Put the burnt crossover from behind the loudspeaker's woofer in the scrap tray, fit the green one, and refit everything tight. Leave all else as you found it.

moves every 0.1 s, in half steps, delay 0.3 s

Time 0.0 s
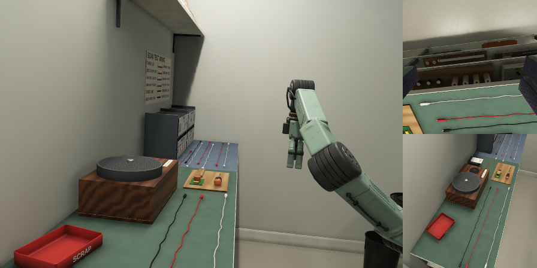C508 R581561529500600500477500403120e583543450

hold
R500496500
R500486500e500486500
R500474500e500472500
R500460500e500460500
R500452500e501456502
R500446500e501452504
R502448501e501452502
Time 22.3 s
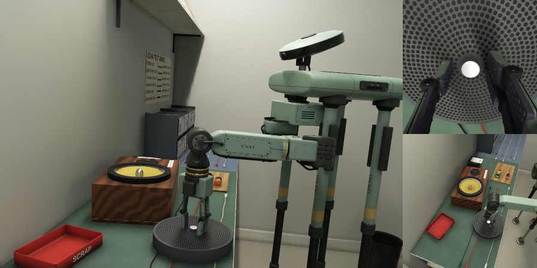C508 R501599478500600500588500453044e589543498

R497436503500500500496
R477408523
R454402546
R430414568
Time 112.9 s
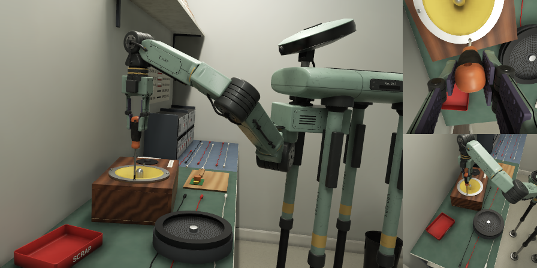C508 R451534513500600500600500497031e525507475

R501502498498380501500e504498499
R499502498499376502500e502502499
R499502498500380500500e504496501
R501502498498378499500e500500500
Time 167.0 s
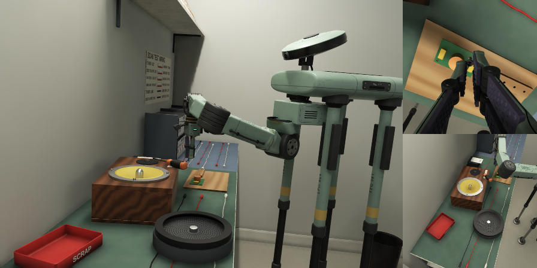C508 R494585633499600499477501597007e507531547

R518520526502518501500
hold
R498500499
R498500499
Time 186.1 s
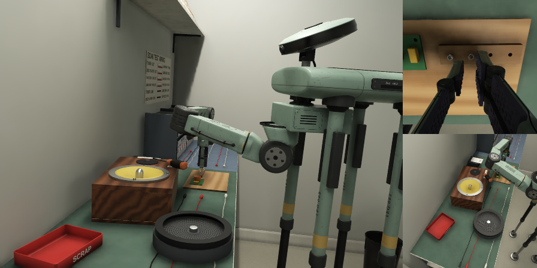C508 R505595654499600500513500599015e485534566

R465454377498608499500e482512383
R464454374498610499500
R464454372498610499500e503496374
R464454374498610499500e515488376
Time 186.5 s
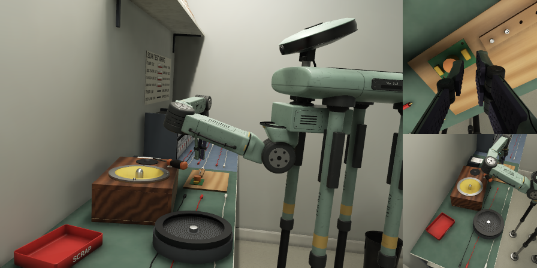C508 R498580630499600501575500566015e481531542

R465454377498608499500e527480377
R464456374498610499500e538478376
R466464379498606499500e537500388
R465472377498608499500e542508391
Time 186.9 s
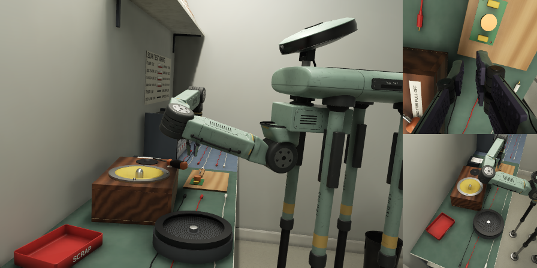C508 R492572608499600501600501504015e482531523

R466486379498606499500e542526399
R466494381498606501500e549522401
R465500383498604501500e546538413
R467500385498602499500e549538420
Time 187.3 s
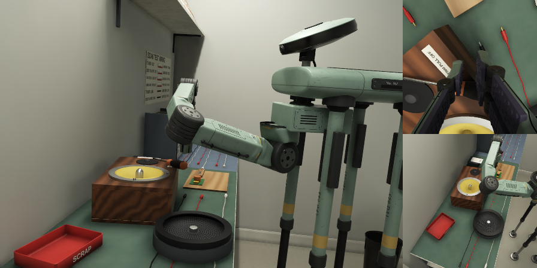C508 R486565583500600502576501436015e489530499

R468504388498598499500e565510420
R467508385498598499500e589472416
R472512397498590499500e592456429
R478516420498572499500e573466451
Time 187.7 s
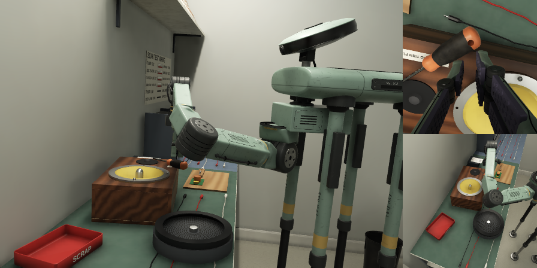C508 R478565557500600501506501400015e503537476

R486514451498546501500e547478473
R492508475499522502500e524488488
hold
hold
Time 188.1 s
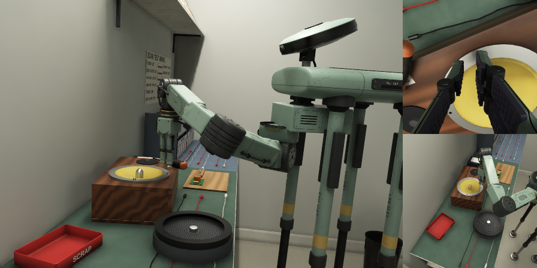C508 R474568540501600500457501410015e518531465

hold
R501516502
R501530504
R499536502
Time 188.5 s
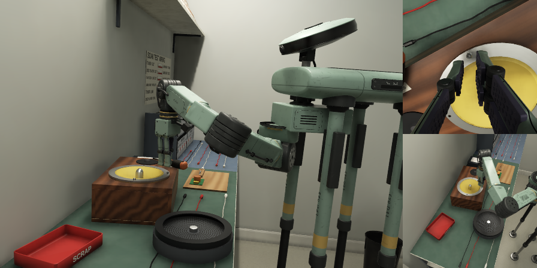C508 R473568539500600500455501411015e519530464

R500528500
R500518500
hold
hold
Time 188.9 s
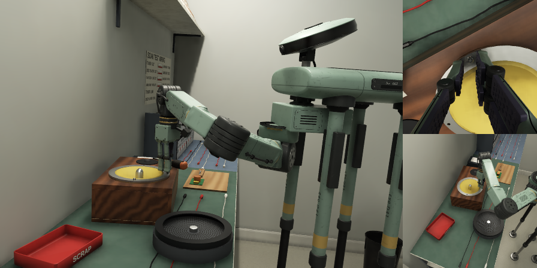C508 R474574539500600500455501411015e519533464

R500498500500500500492
hold
R500500500
hold
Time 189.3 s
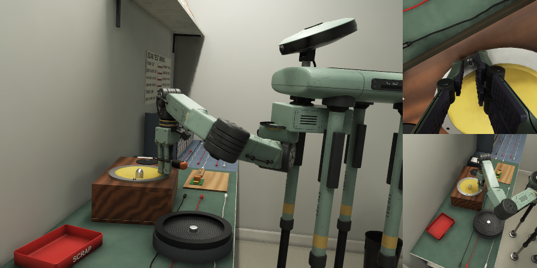C508 R474575539500600501455501411014e519534464

hold
R502500501500500500497
hold
hold
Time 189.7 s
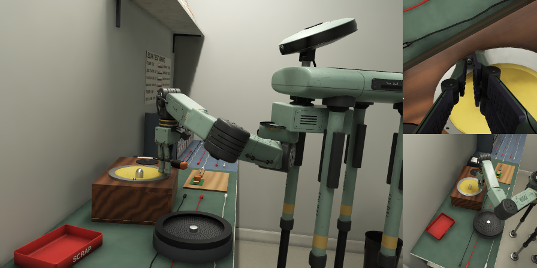C508 R473575539500600500455501411008e519534464

R501500498500454500500
R499500496500408500500
R500500494501382498500e527450501
R502500494501382498500
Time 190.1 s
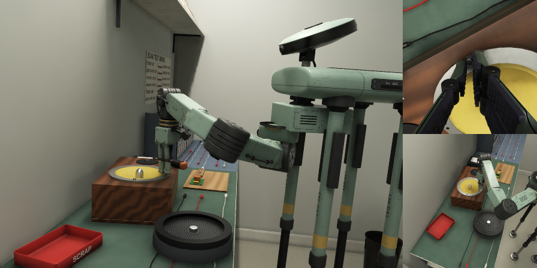C508 R473575539500600500464500407007e519532463

R503500495500380500500e524460502
R503500495500380500500e516478500
R505500497500380500500e507498496
R507500498500380500500e507496498
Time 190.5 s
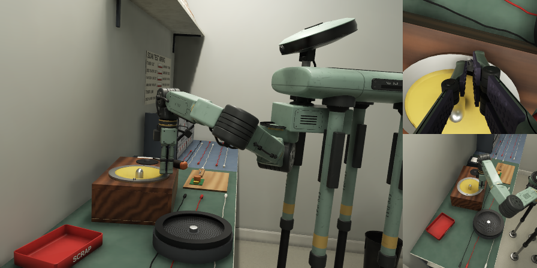C508 R473575538500600501544501410007e525523464

R506500500500382500500e503504497
R506500500500382500500e504498499
R506500502500382500500e502500499
R507500504500380500500e501502498
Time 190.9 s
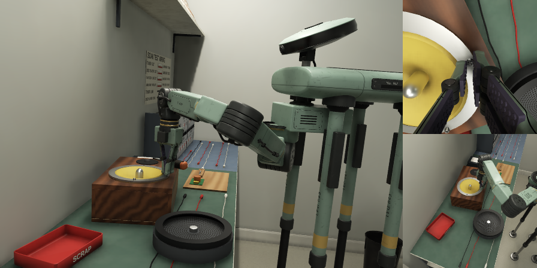C508 R474575537500600501593501465007e526522463

R505500503500382500500e502496501
R505500505500380500500e498500499
R504500507500378500500e496502501
R502500507500380500500e496502501
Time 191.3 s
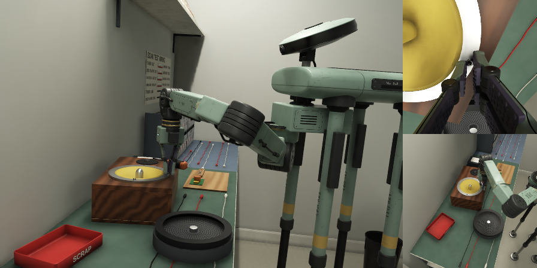C508 R476575537499600500589501545007e527522463

R502500509500382500500e493504502
R500500508499380502500e497496503
R498500508499380502500e493500502
R498500506500380500500e495496505
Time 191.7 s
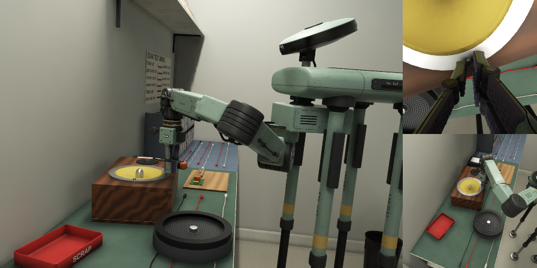C508 R477575538500600499515501599007e526522464

R497500505502382501500e495500503
R495500505502380501500e491508502
R495500505500380500500e495496505
R495500503500388500500e493502504
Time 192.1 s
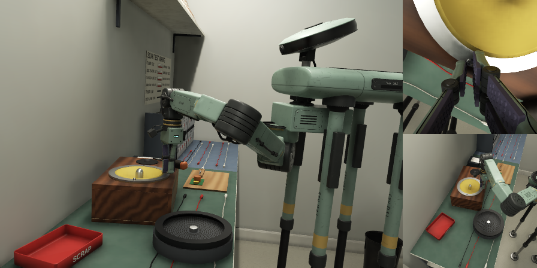C508 R476575540500600499436501577007e525521464

R498496501500426500500e494508500
R498494499500470500500
hold
R499498502500500500500
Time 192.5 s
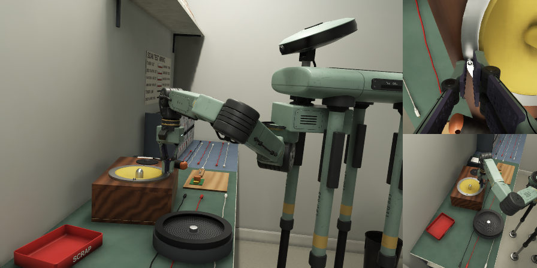C508 R475574540500600499401500515007e524522465

hold
R500500500
hold
hold
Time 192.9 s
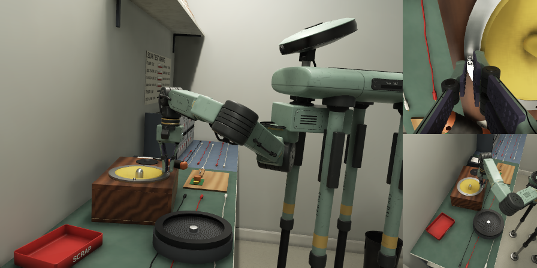C508 R475574540501600499401501513007e523522465

hold
R501500498
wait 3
R500482500
R501462504
R504442522500508500500
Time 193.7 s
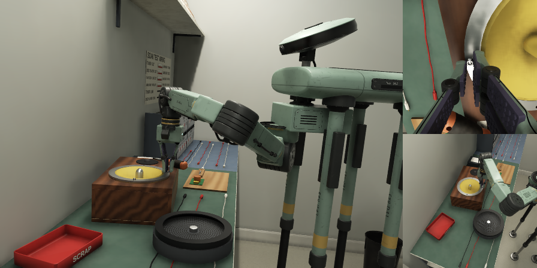C508 R475574540501600499401501513007e524522465

R512436547500518500500
R523454585500532500500e452474549
R531478616500542500500e430482568
R533496631500548500500e420486582
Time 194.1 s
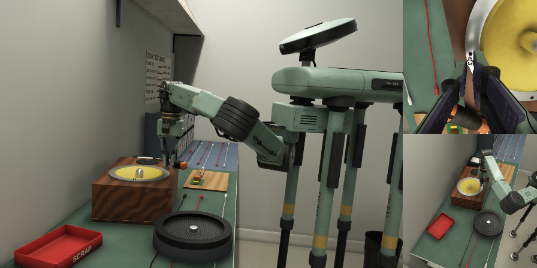C508 R476565543500600500401500516007e522517468

R533500631500548500500e411504590
R537504632500548500500e404520602
R535512632500548500500e415520608
R533522629502548501500e432510614
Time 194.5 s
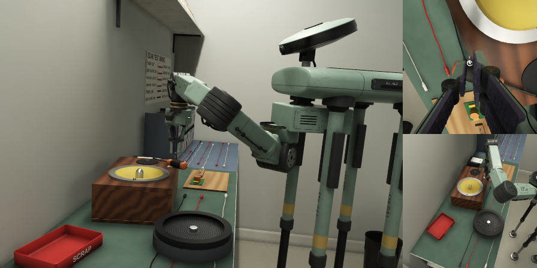C508 R482561566500600499410500544007e506515484

R533530629502546499500e443508617
R532536627502546499500e454512618
R532540627502546501500e460516624
R531542624502544501500e469522622
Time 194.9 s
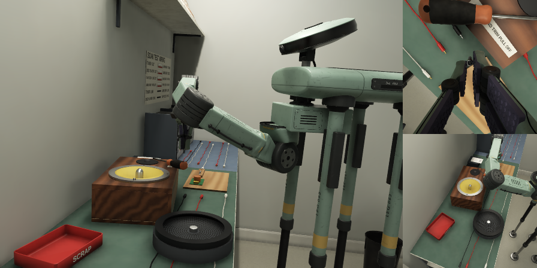C508 R489564593500600499430501572007e491517507

R531542622502544501500e479524623
R531544622502546501500e487528623
R531542624502546501500e497530626
R532542627502546501500
